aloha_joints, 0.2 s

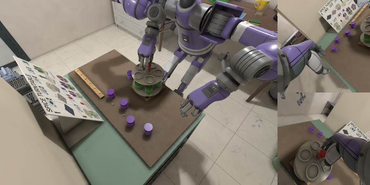R joints 147 20 -97 120 72 -75 87, 455 60 187, 0 0 -100, 95 31 0, 42, tips 16 18 125, 24 75 126, 6 74 125, -10 42 60. L joints 144 80 -95 102 97 -66 0, 526 360 204, 1 0 -100, -92 39 -1, 50, tips 15 -14 125, 24 -79 126, 7 -80 126, -10 -41 66. Torso joints 309. Base. Camera 845 431 652, -41 -47 -79, -73 68 -3
[2.505, 1.396, -1.661, 1.776, 1.687, -1.146, -0.007, 0.53, 0.015, -0.014, 0.125, 0.024, -0.079, 0.126, 0.007, -0.080, 0.126, -0.010, -0.041, 0.066, 2.571, 0.351, -1.699, 2.090, 1.260, -1.317, 1.511, 0.43, 0.016, 0.018, 0.125, 0.024, 0.075, 0.126, 0.006, 0.074, 0.125, -0.010, 0.042, 0.060, 0.309, 0.000, 0.000, 0.000]

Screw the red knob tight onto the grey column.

[2.506, 1.396, -1.660, 1.776, 1.687, -1.147, -0.007, 0.52, 0.015, -0.014, 0.125, 0.024, -0.080, 0.126, 0.007, -0.080, 0.126, -0.010, -0.041, 0.066, 2.513, 0.478, -1.677, 2.071, 1.355, -1.049, 0.958, 0.45, 0.015, 0.017, 0.125, 0.024, 0.076, 0.126, 0.006, 0.075, 0.125, -0.010, 0.040, 0.065, 0.309, 0.000, 0.000, 0.000]
